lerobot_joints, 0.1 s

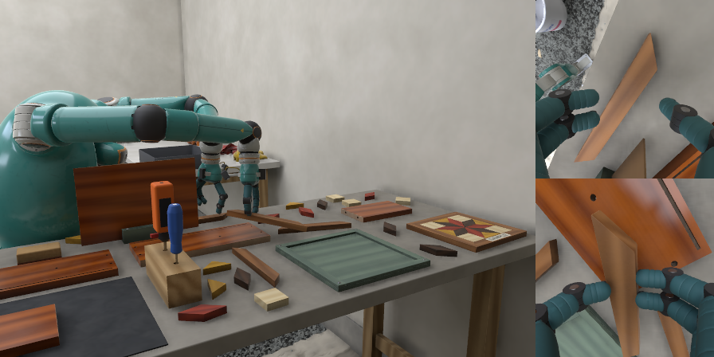R joints 104 39 -85 64 89 -89 -39, 602 -158 68, 1 -20 -98, 7 98 -20, 21, tips 0 -21 130, 12 17 130, -12 17 130. L joints 107 34 -88 89 -81 79 41, 456 4 49, -8 4 -100, 82 -57 -9, 57, tips 0 44 143, 12 -31 132, -12 -31 132. Torso joints 446. Base. Camera 695 -1355 432, -3 98 -21, 100 3 -1
{"right_j1.pos": 103.8, "right_j2.pos": 39.3, "right_j3.pos": -85.3, "right_j4.pos": 64.4, "right_j5.pos": 89.2, "right_j6.pos": -88.6, "right_j7.pos": -38.9, "right_grip.pos": 17, "right_thumb_x.pos": 0.0, "right_thumb_y.pos": -21.3, "right_thumb_z.pos": 130.3, "right_index_x.pos": 11.5, "right_index_y.pos": 17.2, "right_index_z.pos": 130.2, "right_middle_x.pos": -11.5, "right_middle_y.pos": 17.1, "right_middle_z.pos": 129.9, "left_j1.pos": 107.3, "left_j2.pos": 34.1, "left_j3.pos": -88.5, "left_j4.pos": 89.2, "left_j5.pos": -81.2, "left_j6.pos": 79.1, "left_j7.pos": 41.0, "left_grip.pos": 45, "left_thumb_x.pos": 0.0, "left_thumb_y.pos": 43.5, "left_thumb_z.pos": 143.1, "left_index_x.pos": 11.5, "left_index_y.pos": -30.7, "left_index_z.pos": 132.0, "left_middle_x.pos": -11.5, "left_middle_y.pos": -30.8, "left_middle_z.pos": 132.1, "t1.pos": 445.5, "forward.pos": 0.0, "left.pos": 0.0, "turn_left.pos": 0.0}

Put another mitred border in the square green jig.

{"right_j1.pos": 103.7, "right_j2.pos": 39.3, "right_j3.pos": -85.3, "right_j4.pos": 64.5, "right_j5.pos": 89.1, "right_j6.pos": -88.5, "right_j7.pos": -38.9, "right_grip.pos": 5, "right_thumb_x.pos": 0.0, "right_thumb_y.pos": -7.7, "right_thumb_z.pos": 121.7, "right_index_x.pos": 11.5, "right_index_y.pos": 7.8, "right_index_z.pos": 125.0, "right_middle_x.pos": -11.5, "right_middle_y.pos": 8.6, "right_middle_z.pos": 126.2, "left_j1.pos": 106.9, "left_j2.pos": 31.4, "left_j3.pos": -88.9, "left_j4.pos": 84.8, "left_j5.pos": -81.4, "left_j6.pos": 82.2, "left_j7.pos": 24.4, "left_grip.pos": 37, "left_thumb_x.pos": 0.0, "left_thumb_y.pos": 32.5, "left_thumb_z.pos": 131.1, "left_index_x.pos": 11.5, "left_index_y.pos": -27.7, "left_index_z.pos": 131.0, "left_middle_x.pos": -11.5, "left_middle_y.pos": -27.8, "left_middle_z.pos": 131.1, "t1.pos": 445.5, "forward.pos": 0.0, "left.pos": 0.0, "turn_left.pos": 0.0}
